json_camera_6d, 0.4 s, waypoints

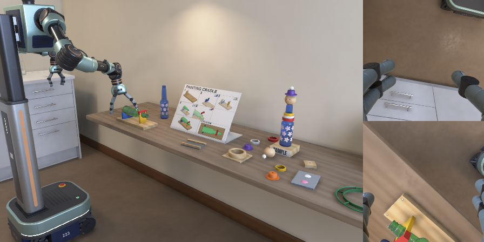R -339 -73 1717, 19 94 30, -98 19 4, 126, tips 0 -75 146, 12 74 147, -12 74 147. L -976 -290 2289, 0 96 29, -57 24 -78, 73, tips 0 46 145, 12 -45 147, -12 -45 147. Base. Camera 605, 0 -95 -30
{"right": {"position": [-0.339, -0.073, 1.717], "rotation": [0.019, 0.297, -0.955, -0.981, 0.191, 0.040], "gripper": 0.126, "thumb": [0.000, -0.075, 0.146], "index": [0.012, 0.074, 0.147], "middle": [-0.012, 0.074, 0.147]}, "left": {"position": [-0.976, -0.290, 2.289], "rotation": [0.819, 0.173, -0.548, -0.574, 0.239, -0.783], "gripper": 0.073, "thumb": [0.000, 0.046, 0.145], "index": [0.012, -0.045, 0.147], "middle": [-0.012, -0.045, 0.147]}, "base": [0.000, 0.000, 0.000]}

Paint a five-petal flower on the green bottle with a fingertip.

{"right": {"position": [-0.339, -0.074, 1.717], "rotation": [0.019, 0.298, -0.954, -0.981, 0.190, 0.040], "gripper": 0.126, "thumb": [0.000, -0.076, 0.145], "index": [0.012, 0.074, 0.147], "middle": [-0.012, 0.074, 0.147]}, "left": {"position": [-0.977, -0.290, 2.289], "rotation": [0.819, 0.174, -0.547, -0.574, 0.248, -0.780], "gripper": 0.073, "thumb": [0.000, 0.046, 0.145], "index": [0.012, -0.044, 0.146], "middle": [-0.012, -0.045, 0.146]}, "base": [-0.012, 0.054, 0.000]}
